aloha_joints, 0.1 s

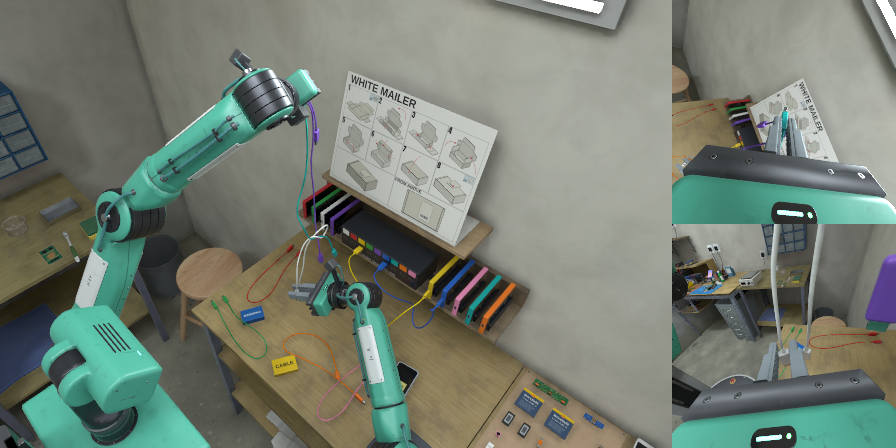R joints 65 20 -50 92 -64 72 -47, 554 72 274, -31 88 -37, 94 34 0, 16. L joints 150 -5 -101 34 79 -101 -87, 622 74 809, 76 44 -47, 64 -51 57, 8. Torso joints 526. Base. Camera 72 -541 1256, 52 50 -69, 69 -73 -1
[2.615, -0.088, -1.768, 0.588, 1.384, -1.760, -1.524, 0.07, 1.142, 0.351, -0.869, 1.608, -1.122, 1.257, -0.822, 0.14, 0.526, 0.000, 0.000, 0.000]

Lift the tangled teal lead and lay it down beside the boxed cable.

[2.616, -0.088, -1.768, 0.590, 1.384, -1.759, -1.527, 0.00, 1.142, 0.351, -0.869, 1.609, -1.121, 1.257, -0.823, 0.00, 0.526, 0.000, 0.000, 0.000]
